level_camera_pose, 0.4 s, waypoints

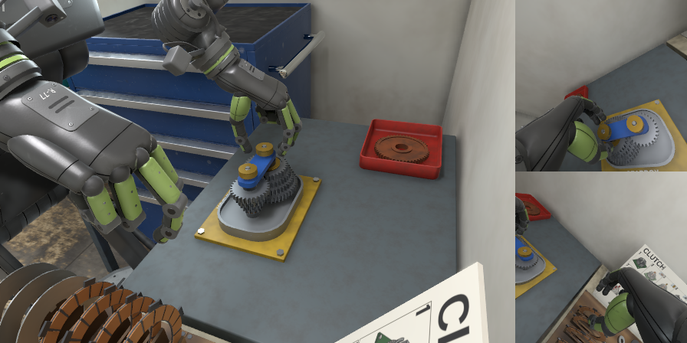R -131 219 249, 1 100 1, 97 -1 -24, 44, tips 15 17 125, 24 76 126, 6 76 125, -10 40 66, -22 39 60. L -13 299 500, -1 100 0, -99 -1 12, 40, tips 15 -19 124, 24 -74 125, 6 -74 125, -10 -40 66, -21 -39 59. Base. Camera 410, -5 57 82, 100 8 0
R467555312501600501597499476044t500500500i500500500m500500500r500500500l500500500 L497575375499600500401499512040t500500500i500500500m500500500r500500500l500500500 B500500500

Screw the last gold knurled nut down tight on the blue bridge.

R467555312501600500597499476045i500501500m500501500 L497575375499600500401499512017t500489500i500510500m500510500l500499500
